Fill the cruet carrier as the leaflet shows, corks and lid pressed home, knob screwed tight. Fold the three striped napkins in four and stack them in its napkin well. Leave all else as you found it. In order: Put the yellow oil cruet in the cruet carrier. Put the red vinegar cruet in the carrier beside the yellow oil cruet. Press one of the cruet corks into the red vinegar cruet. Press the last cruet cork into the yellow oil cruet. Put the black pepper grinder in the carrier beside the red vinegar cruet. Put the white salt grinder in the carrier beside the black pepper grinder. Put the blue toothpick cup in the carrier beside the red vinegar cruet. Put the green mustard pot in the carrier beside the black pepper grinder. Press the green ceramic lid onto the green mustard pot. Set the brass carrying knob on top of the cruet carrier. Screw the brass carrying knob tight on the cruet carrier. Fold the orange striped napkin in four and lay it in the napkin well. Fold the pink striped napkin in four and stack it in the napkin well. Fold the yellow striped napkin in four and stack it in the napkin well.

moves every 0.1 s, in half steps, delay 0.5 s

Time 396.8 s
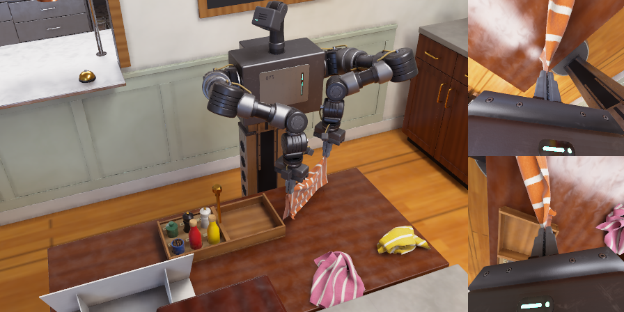C535 R540773589496600504580506440002e487679593 L580773643495600504420494559002e640679645

hold
hold
hold
hold
R500506500 L500506500
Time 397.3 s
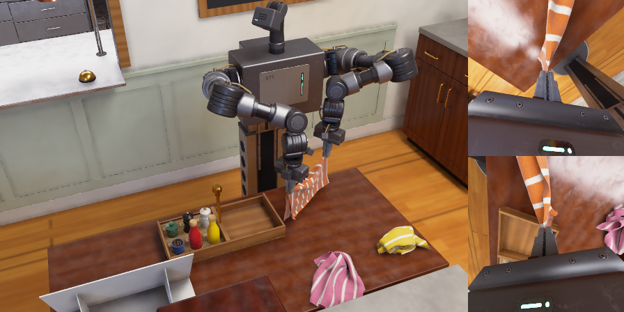C535 R540773589496600504580506440002e487679593 L580773643495600504420494559002e640679645

R503512500498498501500 L500514500
R504524499500498503500 L503524497501500502500
R510530497 L506532495
R516532491503500503500 L515534490503500503500
R522530486503500503500 L521534488503500503500
R524528482501500504500 L527530482503500503500
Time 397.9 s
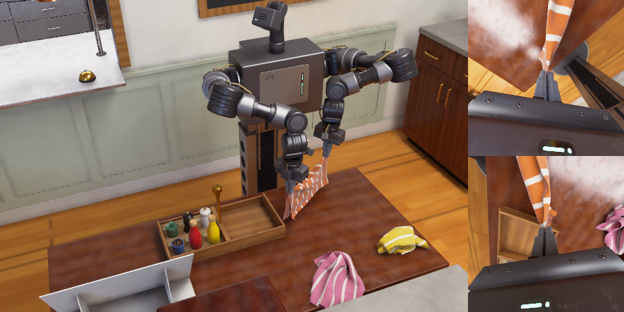C535 R540774589496600504580506440002e487680593 L580774643495600504420494559002e640680644

R529528481501500504500 L529528481503500503500
R530526480 L529528478502500506500
R527528480 L527528480502500506500
R526530481 L529530481
R526530481 L527530482503498503500
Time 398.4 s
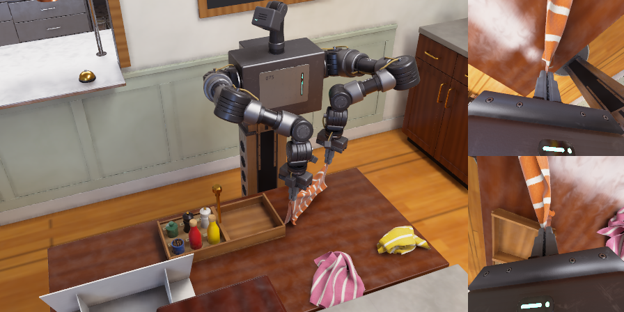C535 R544782586493600505580509441002e494685592 L584782641493600506420491560002e644688644

R526530481 L526530481504498505500
R527530480 L527530482504500505500
R529530481 L529530481503500503500
R527530482 L529530481501500504500
R526530481 L526530481502500506500
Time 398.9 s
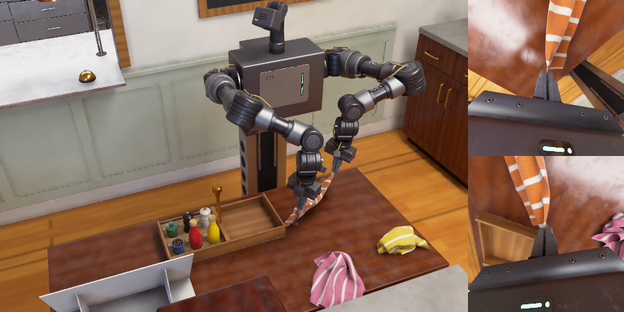C535 R550788582492599506580510441002e503691593 L590789636489599508421487559002e651695647

R527530482 L526530481
R529530481 L527532480503500503500e510518505
R527530480 L529532481503500503500e510516505
R526530481 L526530481504500505500
R526530481 L526530481504500505500
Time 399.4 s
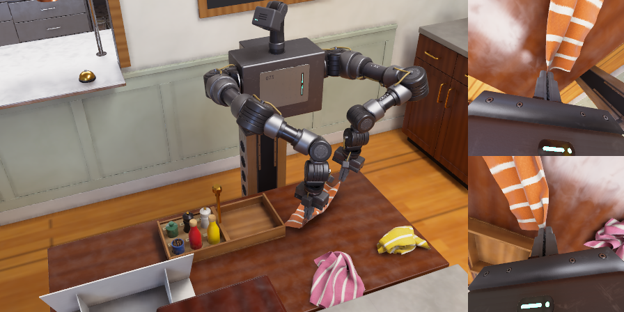C535 R557796577492599506580510441002e512698595 L597796631485598511421482559002e656701650

R526530481 L526530481504500505500
R527530480 L529528481501500504500
R527526480 L529526481502498506500
R527524482 L527522482504498505500
R522516486 L521516485504500505500
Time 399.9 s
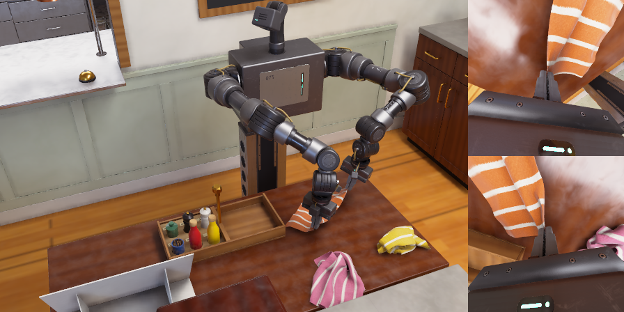C535 R563803572492599506580510441002e522706599 L603804626482597514422477558002e658706651

R515512490 L512510490
L506506495
R502502499
hold
hold
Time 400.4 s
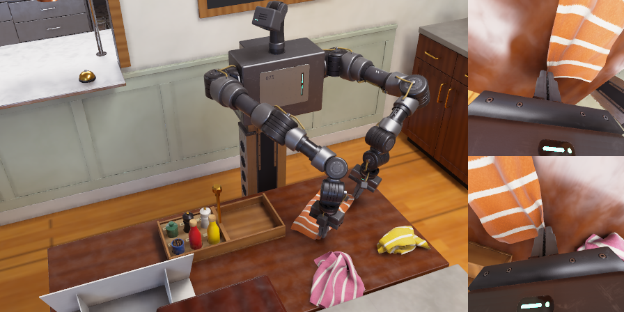C535 R569809568492599506580510441002e533717607 L610810622478596516423472557002e659710651

R500500500500500500522 L500500500500500500522
hold
R502498499
R502498499 L500498497501500502500
R506498495497500497500 L505496496
R511498491494500492500 L511496491
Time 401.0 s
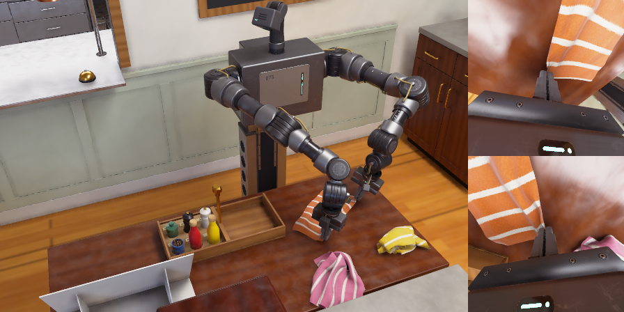C535 R570810567492600505580510441002e535719609 L610810621477596517423472557002e659711651

R518494487491500487500 L517494489
R523488483490500485500 L520492486499500498500
R521478485491498487500 L520488486497500497500
R515470490492498488500 L518480490496500495500
R509460495495500491500 L510470494496500493500
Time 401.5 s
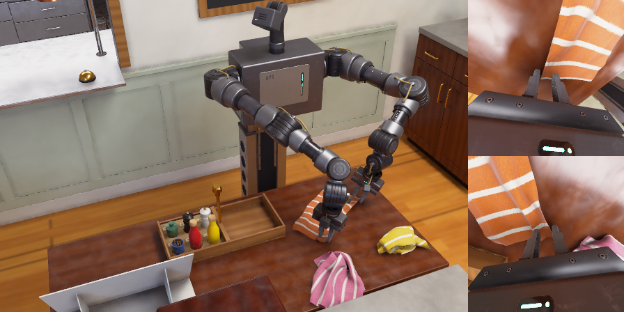C535 R571810566493600504580508441024e534718608 L611810620477596517423471557024e659711651

R503456500498502494500 L505460496495500491500
R499456508498506494500 L497456497494502490500e497458500
R495464515499514493500 L497456497492506491500
R495472528501522489500 L491466492494516492500
R491480536504528486500 L488474486495526494500
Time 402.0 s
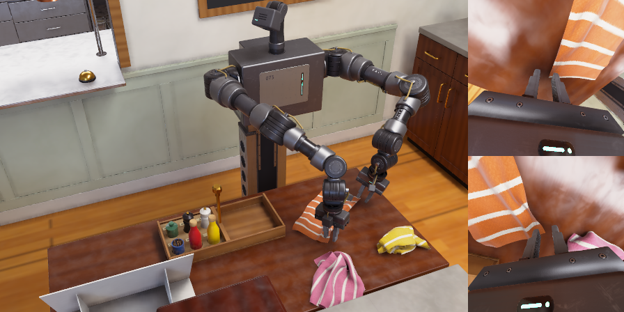C535 R575805563503600497581496441024e527711603 L616807617479596516423474558024e659708652

R492484541505532485500 L486482480495534494500
R490486540505536485500 L483484477495538494500
R491486542505536485500 L483486477496538495500
R492486543505536485500 L483486477496538495500
R492486543504534483500 L483486480496538495500
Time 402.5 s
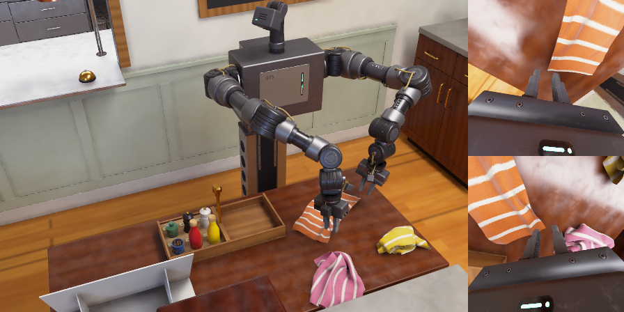C535 R575797567509599495573490433024e516704597 L615798616486598511425482564024e657699650

R491488542504534483500 L483486480496538495500e459474480
R491486542505534485500 L483486477496538495500
R492486541505536485500 L482486476496538495500
R492484541505536485500 L483486477496538495500
R492486541505536485500 L485486479496538495500
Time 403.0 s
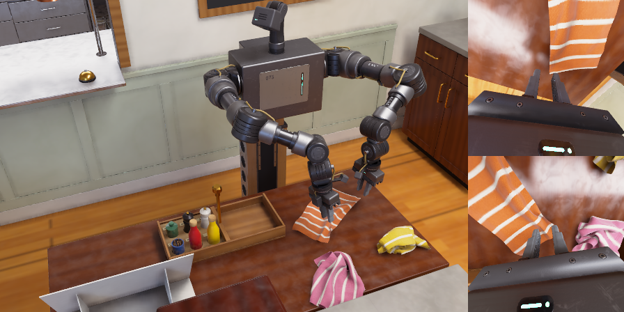C535 R573793577521598495549485414024e501704591 L611794611494599511448488584024e648695645

R491486542505534485500 L483486477496538495500
R491488542504536483500 L483486477496538495500
R490486540504536483500 L483486477495538497500
R491486539505536485500 L483486477495538497500
R492484541504534486500 L483486477496538495500
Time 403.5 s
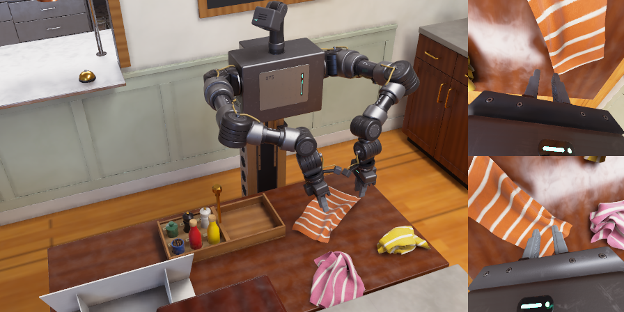C535 R571790586531594490520483403024e491706589 L607791606501600508477492597024e639690641

R492486541504534486500 L482486476496538495500
R491486542504534483500 L482486476495540494500
R490486540505536485500 L482486476495540494500
R490486540505536485500 L483486477496538495500
R490484540505536485500 L482484476496538495500
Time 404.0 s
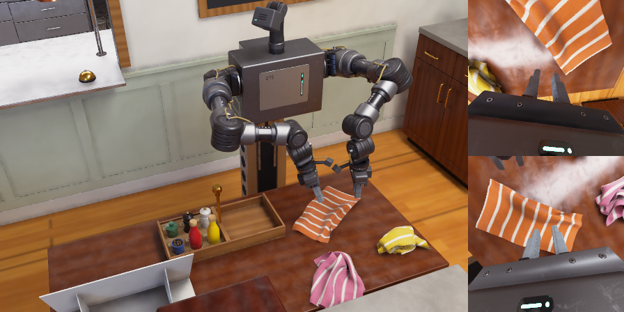C535 R569786596539590483489486402024e486708588 L603788600506600504508496600024e631686639

R491486539504534486500 L483486477495536497500e483496496
R491486536504532486500e554458514 L483486477495534497500
R492490528502526490500e550452515 L489490483497526497500
R494492518502518493500e541458515 L494492490499518498500
Re523476509 L495498497499510498500
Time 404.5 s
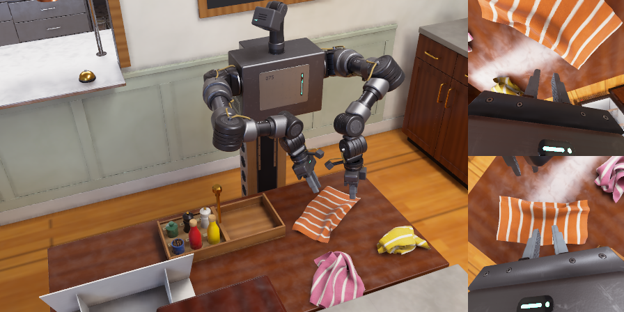C535 R567783606545586474460493409024e490707588 L599784594510599498539498592024e624682637

L497500497
hold
hold
hold
R501508502499500498540 L497506503501500502540
